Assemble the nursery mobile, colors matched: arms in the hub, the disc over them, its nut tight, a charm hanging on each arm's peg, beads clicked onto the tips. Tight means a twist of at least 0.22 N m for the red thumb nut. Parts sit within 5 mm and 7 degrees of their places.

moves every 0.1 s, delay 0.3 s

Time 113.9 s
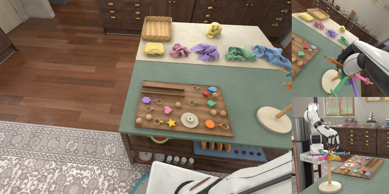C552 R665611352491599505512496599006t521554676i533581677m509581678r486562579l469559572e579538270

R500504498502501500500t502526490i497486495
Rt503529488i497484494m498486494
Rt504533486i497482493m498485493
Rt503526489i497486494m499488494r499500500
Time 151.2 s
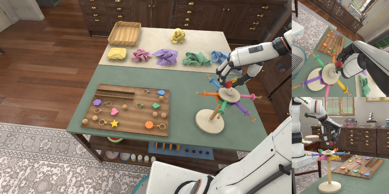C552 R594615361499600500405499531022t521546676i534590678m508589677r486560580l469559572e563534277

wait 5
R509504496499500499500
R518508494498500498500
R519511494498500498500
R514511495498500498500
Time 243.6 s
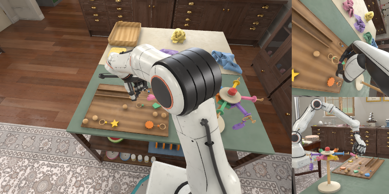C552 R492667383522589460531532589000t524553653i526581655m509564589r486561579l469560572e517546299

R553507515488499501500
R554508515489499502500
R554508514490498504500
R554507513490498505500
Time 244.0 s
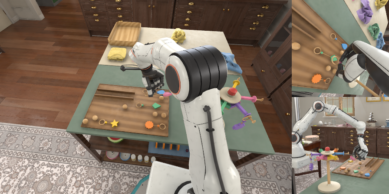C552 R512668387520581445532548582000t524553653i526581655m509564589r486561579l469560572e525551309

R555507512491498505500
R555507511492497506500
R556506510493497508500t503512495
R555505508494498509500
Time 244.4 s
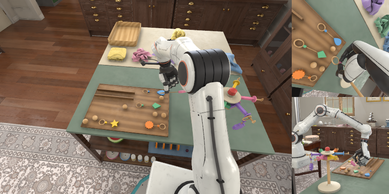C552 R535671393517571432527563573000t524553653i526581655m509564589r486561579l469560572e535560320

R557503505496499511500
R558501502497500513500
R558499499499501514500
R558496496501502516500
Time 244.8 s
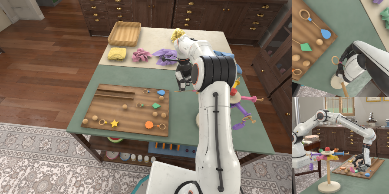C552 R562673397511563423516575564000t524553654i526581655m509564589r486561579l469560572e548571328

R557492491502504518500
R558490486504506520500
R557488482506508522500
R554484478508510523500
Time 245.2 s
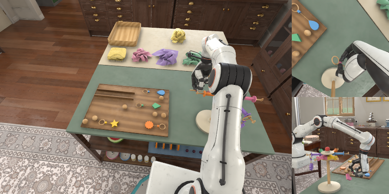C552 R586672397496562422499578562000t525553654i526581655m509564589r486561579l469560572e566580330

R552482473509512524500
R550480469510514525500
R546480466512516526500
R544479463513517527500
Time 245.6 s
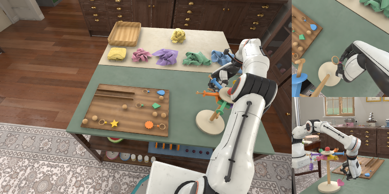C552 R608667390468563430482569570000t525553654i526581655m509564589r486561579l469560572e586587324

R539478461513518527500
R535478460514520526500
R530479458514521526500
R525480458515520525500
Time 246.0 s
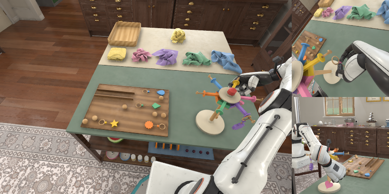C552 R627657377431556453478545586000t525553654i526581655m509564589r486561579l469560572e606591310

R519483460515520523500
R510486465513518520500
R501492473510514516500
R494498483507509511500
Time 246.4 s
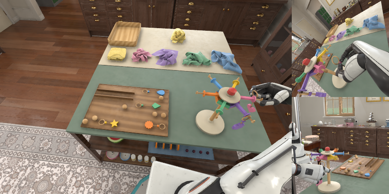C552 R639647361406531489494517598000t525553654i526581655m509564589r486561579l469560572e617588291

R492501491504505507500
hold
hold
hold
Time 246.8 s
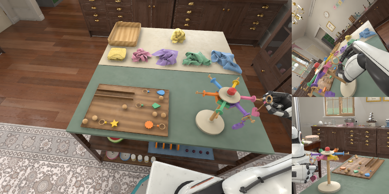C552 R641641351402509515515500599000t525553654i526581655m509564589r486561579l469560572e619582281

hold
R498500499
R497500499
R497500499
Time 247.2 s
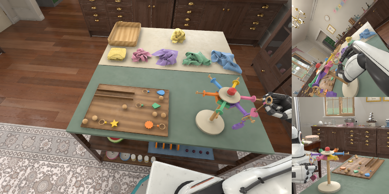C552 R640641351402506517517499599000t525553654i526581655m509564589r486561579l469560572e620581280

hold
hold
hold
hold
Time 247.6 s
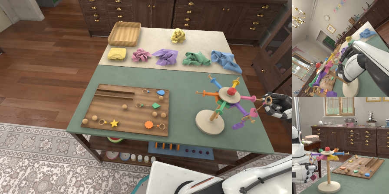C552 R640641351402506517517500599000t525553654i526581655m509564589r486561579l469560572e619581280

hold
R490500502500499501500
R482501505500498502500
R479502505501499502500
R482504503
R484506502500500500500
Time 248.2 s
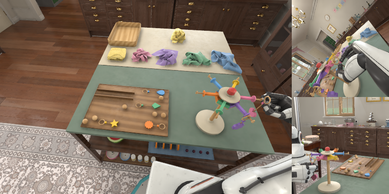C552 R637641351401505516516500599000t525553654i526581655m509564589r486561579l469560572e619580281

R486507502
R489508500
R493508500
R496506500
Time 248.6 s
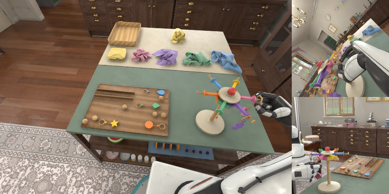C552 R630643353401503515515499599000t525553654i526581655m509564589r486561579l469560572e617577282

hold
hold
Rt502509496i502491496
Rt501503499i501497499
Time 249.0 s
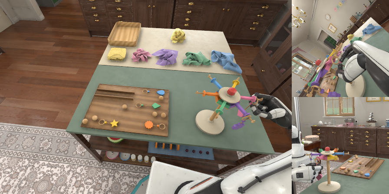C552 R627645353401503515515499599000t525553654i526581655m509564589r486561579l469560572e617578283

Rt500499500i500501500
Ri499501500
Rt500498500i500502500
Rt500498500i500502500
Rt499494500i499506499m500499502r500499502l500499502
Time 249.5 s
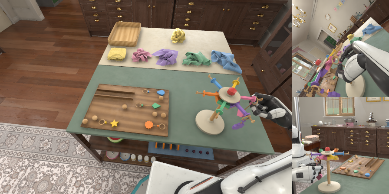C552 R627645353401503515515500599000t525552654i526581656m509564589r486561579l469560572e617578283

Rt500494500i499506500m500499508
Rm500497510r500497508l501497507
Rt500498501m499499510r500498505l501498504
R500500499m499500507r500496506l501498507
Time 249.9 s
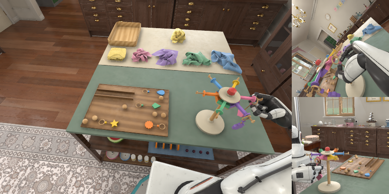C552 R627645353401503515515500599005t525549654i526585656m509564590r486561580l469559572e617578283

R509500498m500500503r500497505l501499506
R519500496m500500503
R527499495r500500503
R530499495m500501502r500501502l500500501
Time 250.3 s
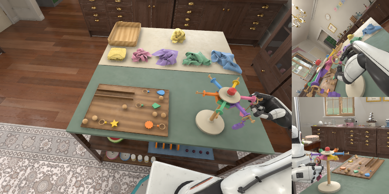C552 R628645353401503515515500599010t525544655i525589656m509561602r486557587l469556579e617578283

R527499496
R521500496r500501502
R510500497l501500501
Rr500501501
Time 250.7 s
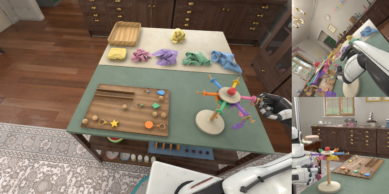C552 R639645352401503515515500599010t525544655i525590656m509561605r486556592l470555584e621585282

hold
hold
R499500500
hold
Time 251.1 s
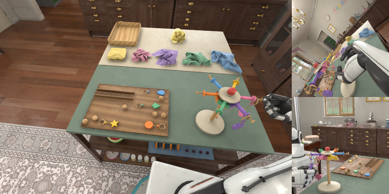C552 R645645351401503515515500599011t525544655i525590656m509562605r486557594l470555585e623589281

R500499499499500499500t500503500i500498501
R509495495495502494500t500505500i500496501
R517489490491504489500i500495500
R513485488485506485500t500501499i500498499l500500499
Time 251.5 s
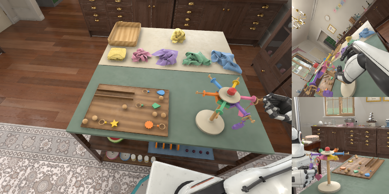C552 R645645351401503515515500599011t525544655i525590656m509562605r486557594l470555585e623589281

R503484488480508483500t500505497i501494497m500500497r500501497l500500497
R496483490478509482500t500498500i500499500m499500500r499500500l500500499
R493485491475509484500t500502499i501496499m500500499r500500499l500500499
R491486491472510486500t500498501i500501501m500500502r500500502l500500502
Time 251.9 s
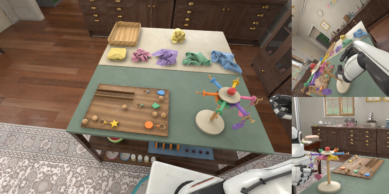C552 R650642348404518519521511597004t525548655i525586657m509562605r486557594l470555585e620580277

R488487492468512489500t500500501r500500501
R485488492465514492500
R484491492464517496500
R484494493464521500500
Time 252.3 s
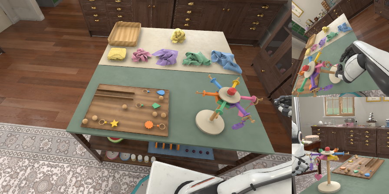C552 R649637343413546520540540583001t525550653i526583656m509562604r486557593l470556583e603555272

R483497492466524503500
R483499492469526505500
R483499491472529506500
R483500490475531506500
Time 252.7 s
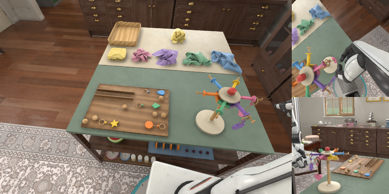C552 R644633340420558515558568546003t525549655i526584656m509562605r486557594l469556585e586542272

R483501488476533505500
R484501488477533505500
R483500489477533506500
R483499488477533507500
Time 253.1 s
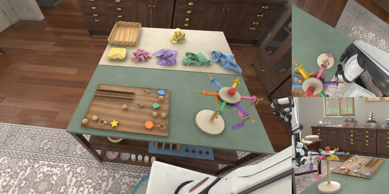C552 R636632337425560527556580479003t525549655i526584656m509562605r486557594l469556585e578538273

R484498488478532509500
R485497487478533511500
R485497488479533514500
R485497488481532517500
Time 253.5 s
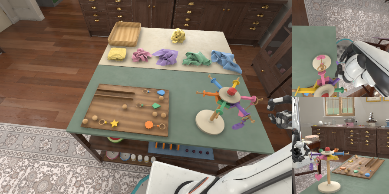C552 R631632332439567542526567431003t525549655i526584656m509562605r486557594l469556585e573536272

R485497487483532521500
R485496487487532524500
R484496487491532526500
R483497488495532527500
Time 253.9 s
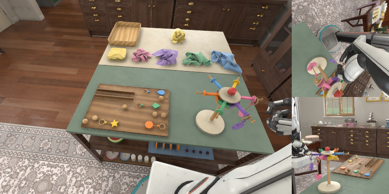C552 R625630327451572550474543413003t525549655i526584656m509562605r486557594l469556585e576537273

R483499492499529525500
R483501497502525521500
R484504503503519515500
R487507509504512510500
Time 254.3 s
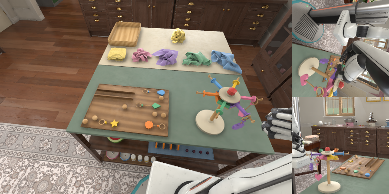C552 R618627322456564563426513434003t525549655i526584656m509562605r486557594l469556585e581538269

R492506508503506506500
hold
hold
hold
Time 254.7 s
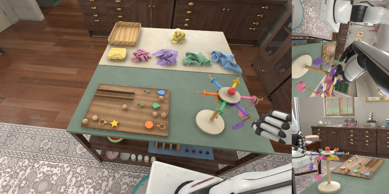C552 R612628324464552577409496460003t525549655i526584656m509562605r486557594l469556585e581537265

hold
R499501501
R500501501
R500501501
hold
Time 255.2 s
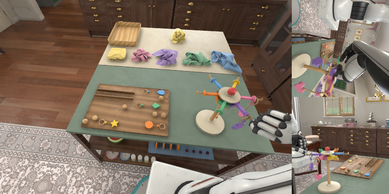C552 R611629325464550579408495461003t525549655i526584656m509562605r486557594l469556585e581538265

hold
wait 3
R504502490500498500500
R507505481500497501500
R506514485500497501500
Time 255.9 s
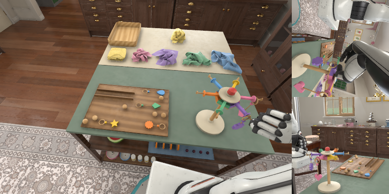C552 R612629325464550579408494461003t525549655i526584656m509562605r486557594l469556585e582538265

R502523495
R498524505
R495518510
R494511511
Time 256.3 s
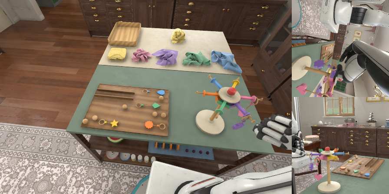C552 R614631320461549578409494458003t525549655i526584656m509562605r486557594l469556585e585540265

R494505510
R495501509
R496499508
R497498505
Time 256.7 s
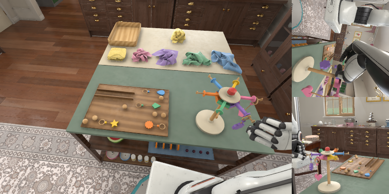C552 R612639323460549577410493457003t525549655i526584656m509562605r486557594l469556585e589542267

R498497504
R498497503
R498497503
R498498503
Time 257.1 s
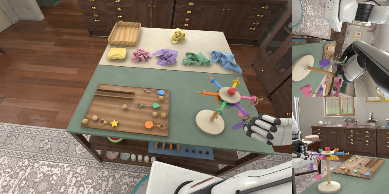C552 R611639327460550577410493458003t525549655i526584656m509562605r486557594l469556585e588542268

R498499503
hold
hold
hold
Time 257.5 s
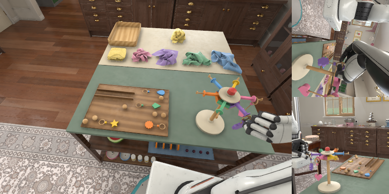C552 R610637328460550577410494458003t525549655i526584656m509562605r486557594l469556585e587541269

hold
R500501498
R500502497
R500504497
